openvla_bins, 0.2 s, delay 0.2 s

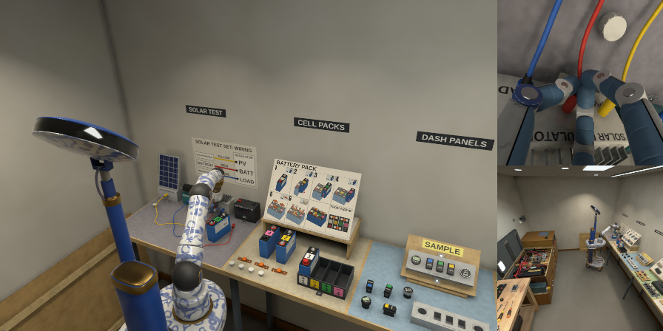R -200 245 1954, -16 79 59, -82 -44 36, 1, tips 0 -8 147, 12 2 149, 3 5 144. Base. Camera 1114, -6 -90 -44

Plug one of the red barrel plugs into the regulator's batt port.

125 130 125 126 127 129 0 128 128 128 128 128 128 128 128 128 128 128 128
